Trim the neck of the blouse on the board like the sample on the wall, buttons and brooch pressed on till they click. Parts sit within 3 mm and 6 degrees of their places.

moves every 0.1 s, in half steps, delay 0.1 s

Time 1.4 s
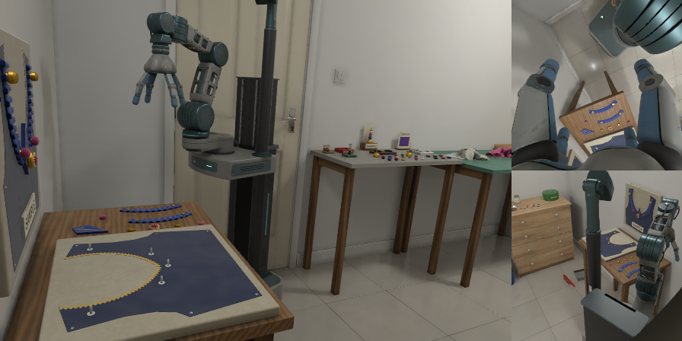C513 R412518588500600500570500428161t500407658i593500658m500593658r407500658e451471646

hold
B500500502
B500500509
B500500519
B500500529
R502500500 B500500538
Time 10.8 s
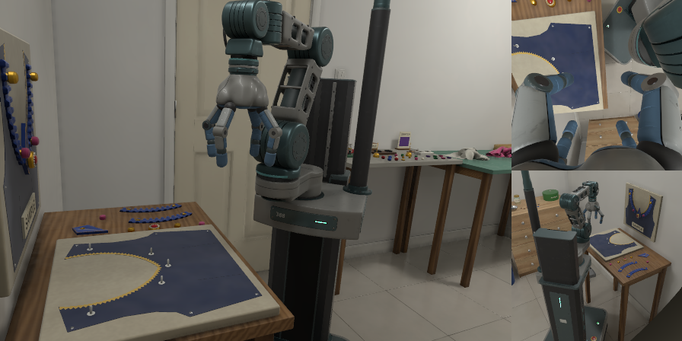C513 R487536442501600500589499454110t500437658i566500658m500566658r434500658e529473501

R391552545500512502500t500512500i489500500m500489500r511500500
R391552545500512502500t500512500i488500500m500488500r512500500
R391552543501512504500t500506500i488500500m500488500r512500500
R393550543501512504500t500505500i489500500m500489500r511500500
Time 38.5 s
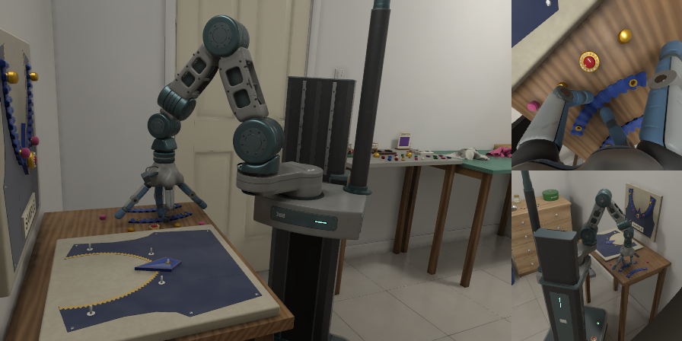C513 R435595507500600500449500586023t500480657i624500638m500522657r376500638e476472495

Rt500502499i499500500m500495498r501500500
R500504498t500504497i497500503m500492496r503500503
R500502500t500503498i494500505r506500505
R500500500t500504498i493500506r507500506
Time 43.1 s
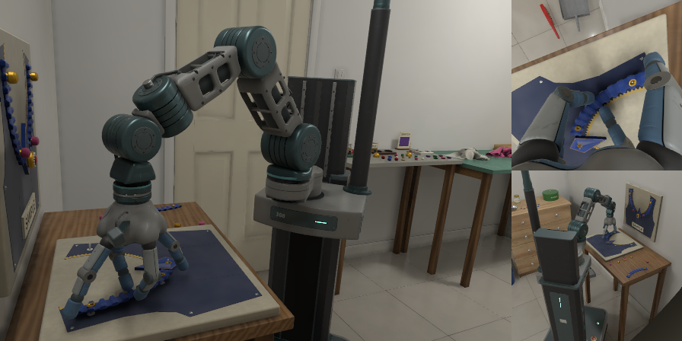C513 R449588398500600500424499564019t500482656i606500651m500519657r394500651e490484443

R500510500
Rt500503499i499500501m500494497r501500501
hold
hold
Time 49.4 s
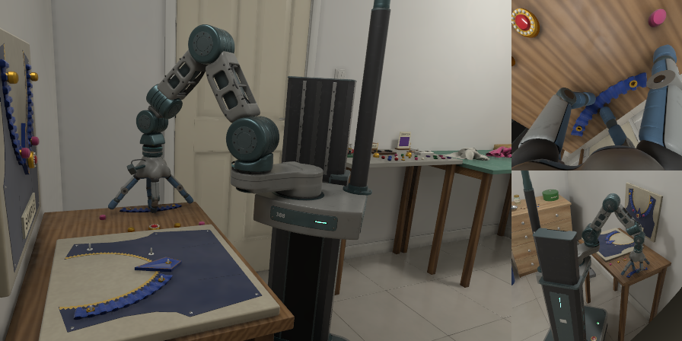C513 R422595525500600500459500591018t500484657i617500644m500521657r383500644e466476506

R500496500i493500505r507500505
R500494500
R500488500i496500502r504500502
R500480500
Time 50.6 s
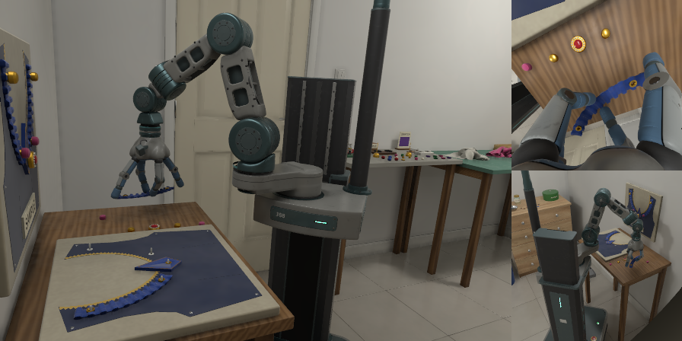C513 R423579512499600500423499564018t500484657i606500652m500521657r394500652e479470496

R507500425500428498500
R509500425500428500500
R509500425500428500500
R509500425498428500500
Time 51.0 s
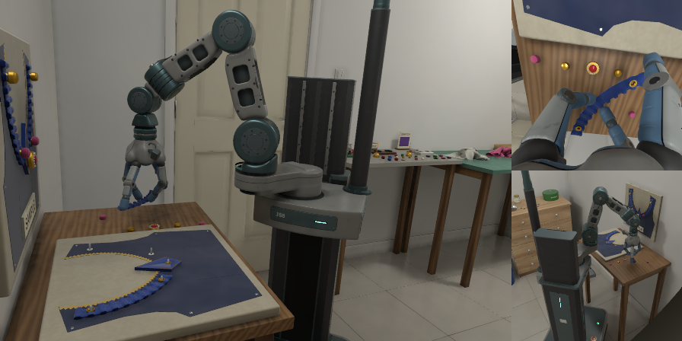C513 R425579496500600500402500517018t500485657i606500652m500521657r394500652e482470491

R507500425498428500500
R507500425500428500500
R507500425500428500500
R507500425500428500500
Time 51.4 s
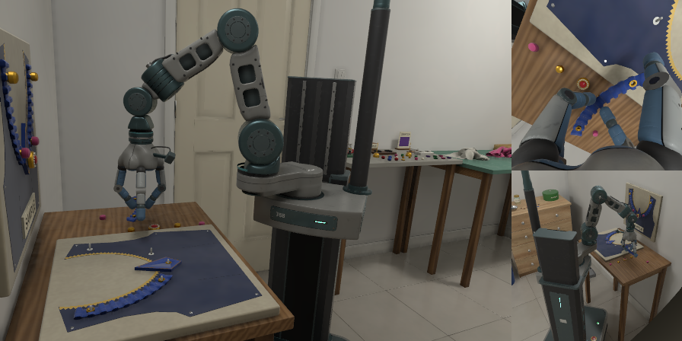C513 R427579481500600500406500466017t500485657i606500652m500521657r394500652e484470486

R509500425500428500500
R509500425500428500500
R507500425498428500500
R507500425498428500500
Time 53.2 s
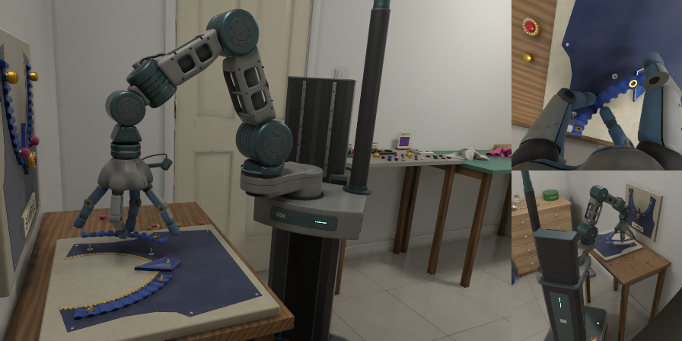C513 R430580443500600500496500400017t500485657i606500652m500521657r394500652e481472472

R479528519
R485530515
R492528510
R496524503
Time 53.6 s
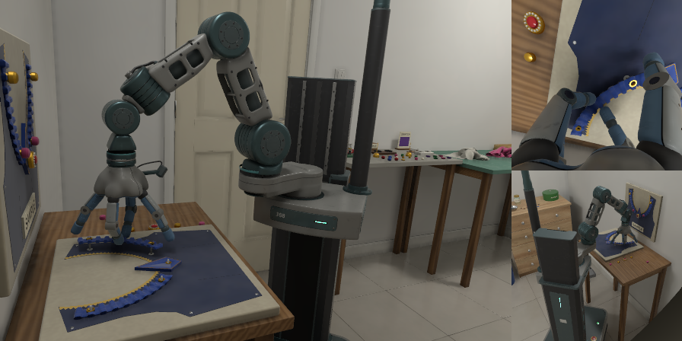C513 R427586447500600500496500400017t500485657i606500652m500521657r394500652e476474472

R500518500
R500516500
R500510500
R500504500
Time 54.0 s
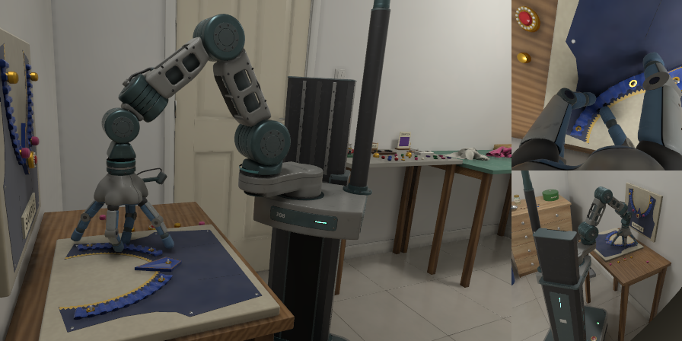C513 R427590447500600500496500400017t500485657i606500652m500520657r394500652e474476471

hold
hold
Rt500502499m500496499
R500502500t500499500m500499500
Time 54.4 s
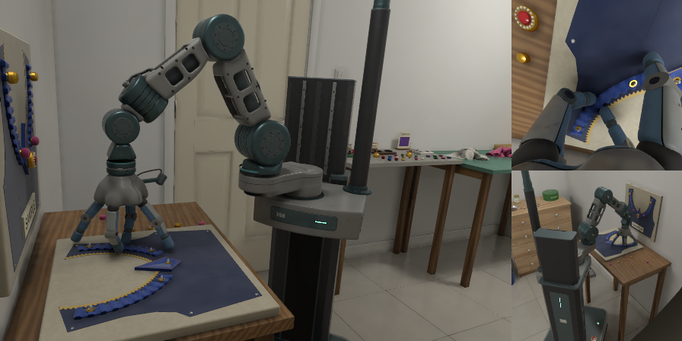C513 R427590447500600500496500400017t500485657i606500652m500520657r394500652e474476471

Rt500498500m500502500
R500500500t500495500m500504500
R500488500m500505500
R500474502
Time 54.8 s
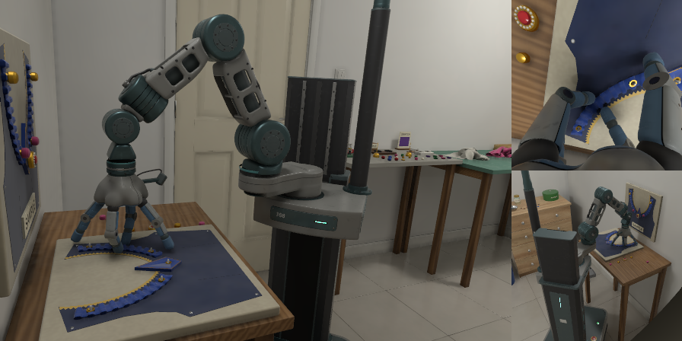C513 R427590447500600500496500400023t500481657i606500652m500523657r394500652e474476471

R499456513t500495500i508500495m500499500r492500495
R495446526i513500491m500499500r487500491
R494458530i514500490r486500490
R495478526i511500491r489500491
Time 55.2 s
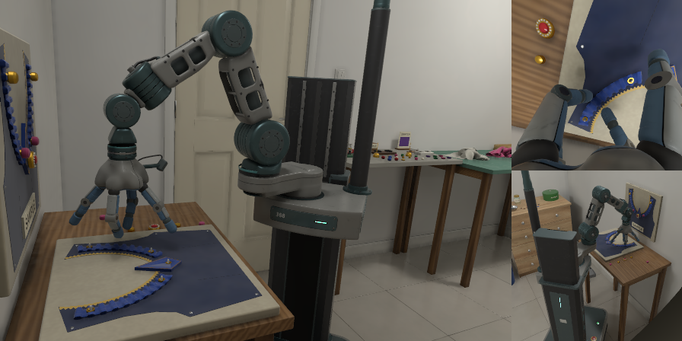C513 R426581450499600500496500400029t500476657i614500646m500524657r386500646e478473475

R497492515i507500494r493500494
Ri505500496r495500496
hold
hold
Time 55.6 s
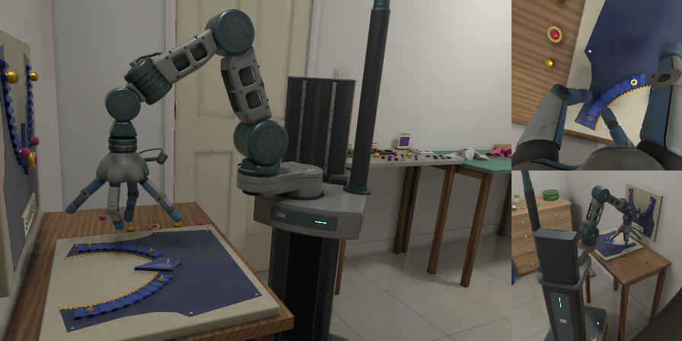C513 R425579453500600500496500400030t500476657i623500639m500524657r377500639e479472477

hold
Rt500490504i496500504m500510504r504500504
Rt500468507i486500511m500532507r514500511
Rt500449504i476500516m500555504r524500516
Rt500443497i474500516m500559497r526500516
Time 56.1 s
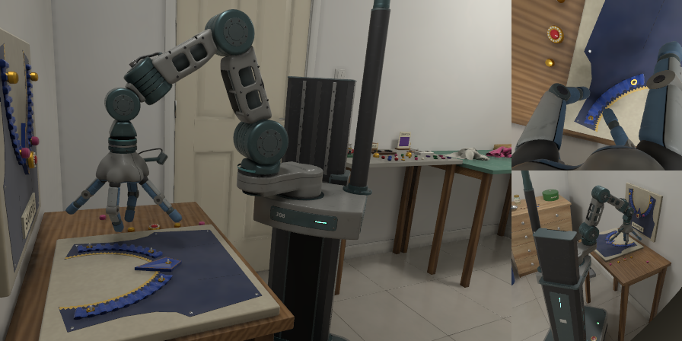C513 R425579453500600500496500400051t500464661i620500642m500534661r380500642e479472477

Rt500460493i481500510m500543493r519500510
hold
hold
hold
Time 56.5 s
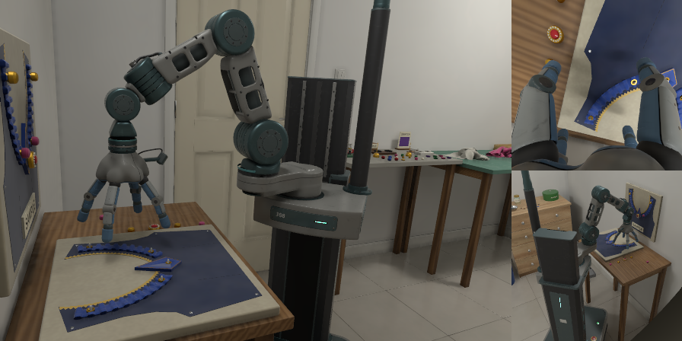C513 R425579453500600500496500400161t500408658i595500657m500590659r405500657e479472477

Rt500506500i493500501m500495500r507500501
R498500502t500512500i487500500m500488500r513500500
R498500511502502500500t500512500i488500500m500488500r512500500
R495502526502506500500t500511500i489500500m500489500r510500500
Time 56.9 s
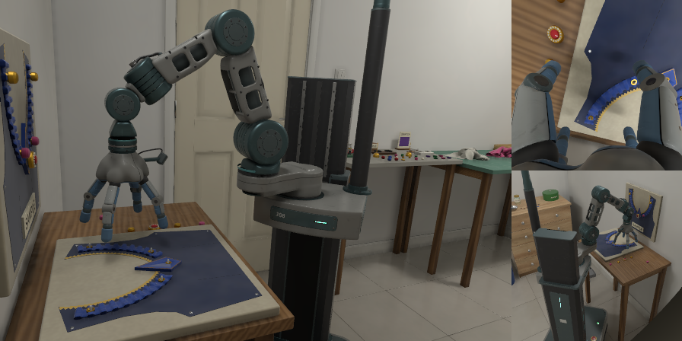C513 R425579453500600500496500400157t500413658i588500658m500588658r412500658e479472477

R490504549500514500500t500512500i489500500m500489500r511500500
R485504573500520500500t500512500i489500500m500489500r511500500
R481506596500528500500t500511500i489500500m500489500r511500500
R479512607500532500500t500511500i489500500m500489500r511500500
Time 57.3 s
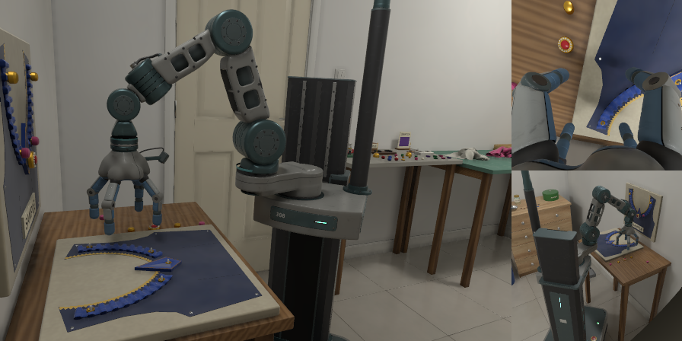C513 R423580462500600500487500401127t500428658i575500658m500574658r425500658e478471481

R481522596500530500500t500512500i489500500m500489500r511500500
R485532575500524500500t500511500i489500500m500489500r511500500
R492534540500514500500t500512500i489500500m500489500r511500500
R499530515t500512500i489500500m500489500r511500500
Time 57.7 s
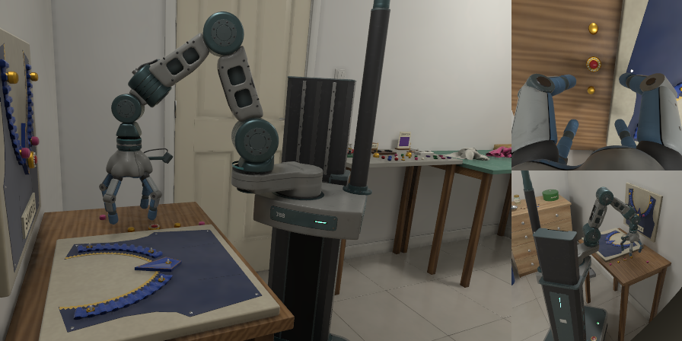C513 R420584482500600500467500406101t500442658i562500658m500562658r438500658e474472489

R500516502t500512500i488500500m500488500r511500500
Rt500512500i488500500m500488500r512500500
Rt500513500i488500500m500488500r512500500
R500500498t500511500i487500500m500487500r513500500
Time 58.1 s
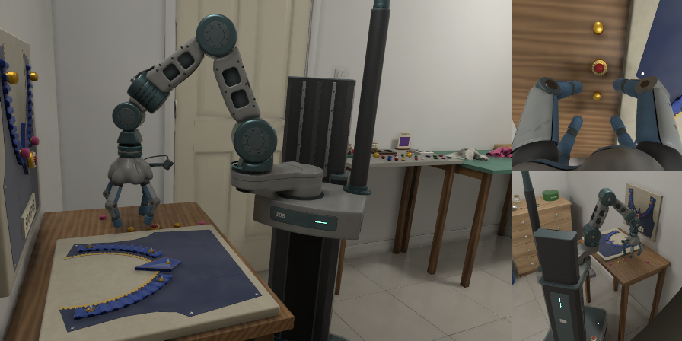C513 R419588484500600500465500406073t500457658i549500658m500549658r450500658e471473490

Rt500506499i487500499m500487499r513500499
Rt500506498i491500497m500491497r509500497
Rt500513496i483500494m500483494r518500494
R500500500t500504500i496500500m500496500r504500500
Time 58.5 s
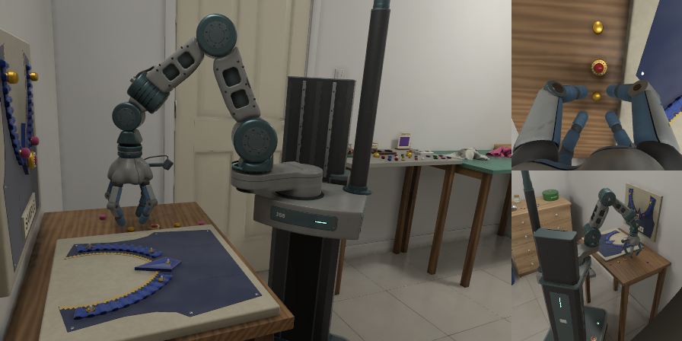C513 R419588483500600500465500406048t500467657i535500657m500534657r465500657e471473490

R498502498t500501502
R498506498t500500502i502500503m500502503r498500503
R500508500t500503501i499500502m500498502r501500502
R500508500t500505500i497500501r503500501
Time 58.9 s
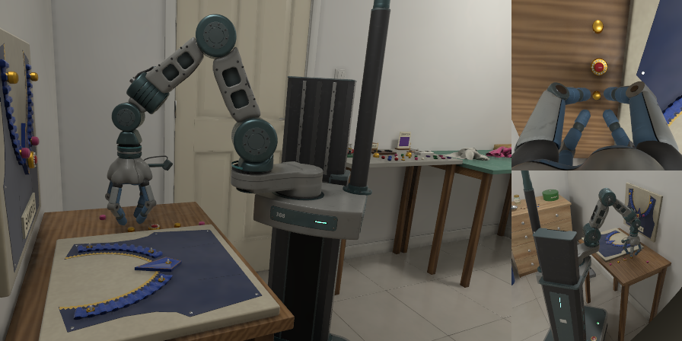C513 R419589483500600500465500406038t500473657i530500657m500530657r470500657e470473489

R500510500t500505500i496500500m500495500r505500500
R500512500t500505500i495500500m500494500r506500500
R500512500t500505500i495500500m500494500r506500500
R500514500t500505500i495500500m500495500r505500500
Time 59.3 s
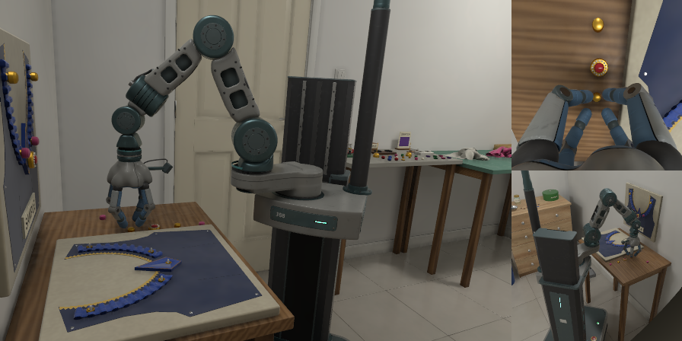C513 R419591483500600500465500406027t500479657i526500657m500525658r474500658e469474489

R500520500t500505500i495500500m500494500r505500500
R502520500t500505500i495500500m500494500r506500500
R500514500t500505500i495500500m500494500r505500500
R500508500t500505500i495500500m500494500r506500500
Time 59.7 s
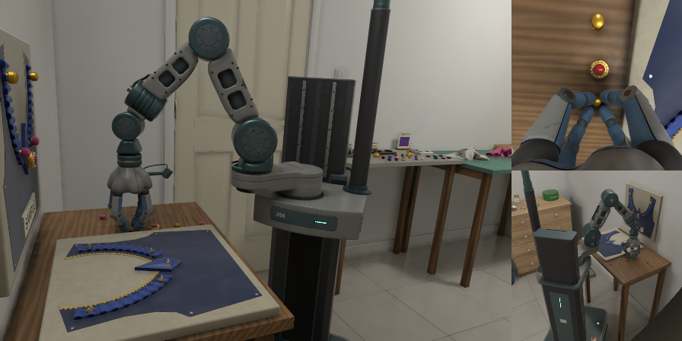C513 R419594483500600500465500406015t500485657i520500658m500518658r480500658e466475489

Rt500500499i495500500m500499500r506500500
R500504500t500499500i495500500r506500500
Rt500504498i497500498m500494497r503500498
R500506500t500508497i492500495m500489495r508500495
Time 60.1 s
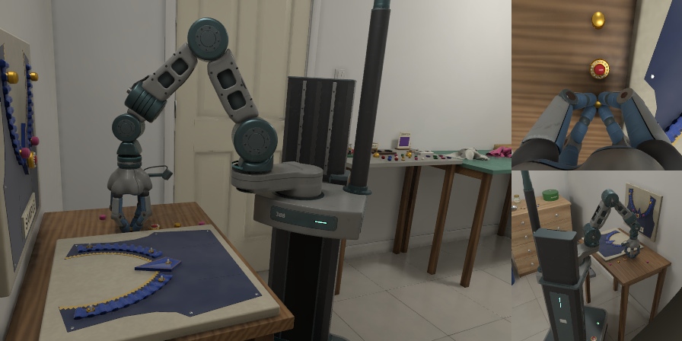C513 R419595483500600500465500406013t500486658i516500658m500517659r485500659e466475489

hold
R502506500i492500496
hold
hold
R502500500
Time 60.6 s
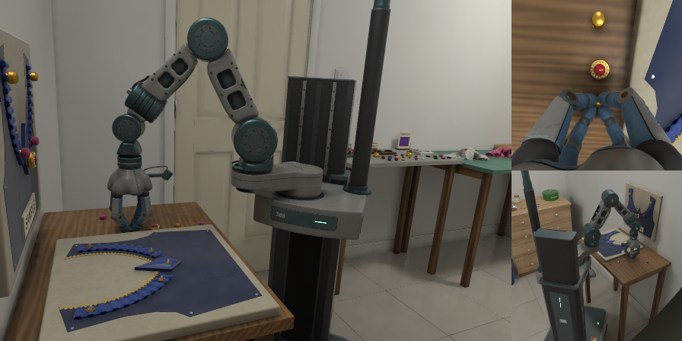C513 R419595483500600500465500406010t500487657i516500657m500516658r486500657e466475489

R502490500
R500470500
R499448496i493500497m500489495r506500497
R494428481
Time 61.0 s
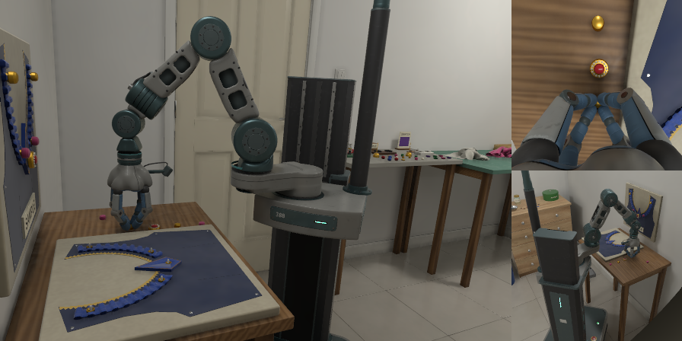C513 R419591483500600500465500406010t500488657i515500657m500517658r487500657e468474489

R489422457
R482444424
R476472397
R471492383
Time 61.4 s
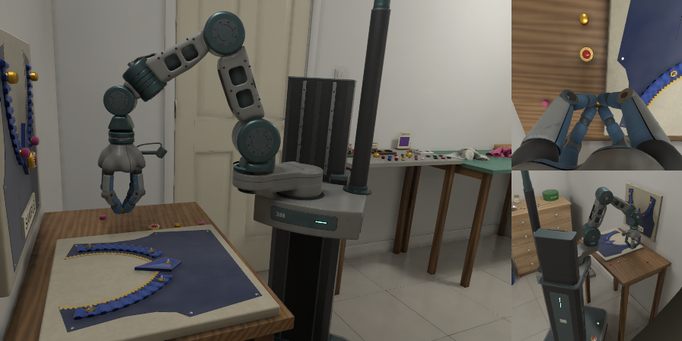C513 R416578472500600500465500406010t500488657i515500657m500516658r487500657e475472487

R472500385500502500500
R475502399
R480504416
R487504446
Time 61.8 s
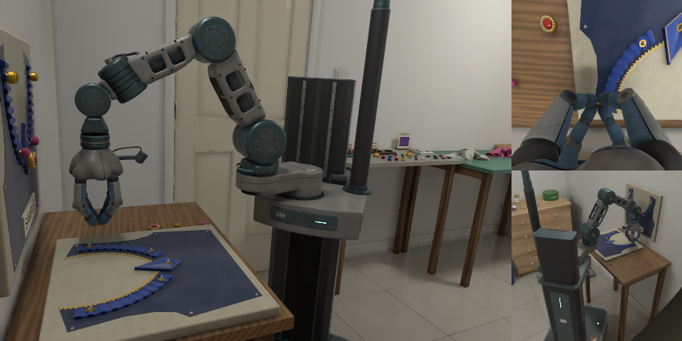C513 R411578450500600501464501407010t500488657i515500657m500516658r487500657e469477475

R494506471
R496504489
R497502495
R500502498
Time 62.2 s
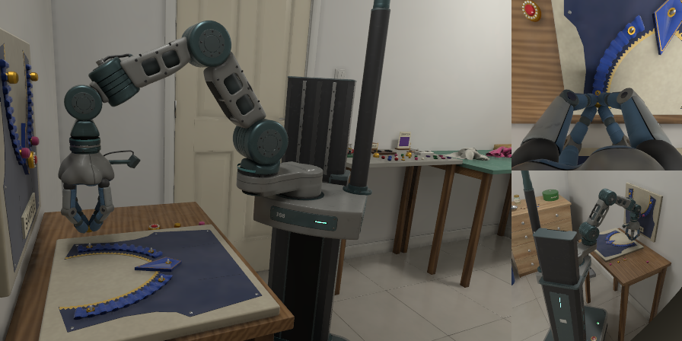C513 R409579444500600500464500407010t500488657i515500657m500516658r487500657e467479471

hold
R500500500
hold
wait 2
R500518502m500488495
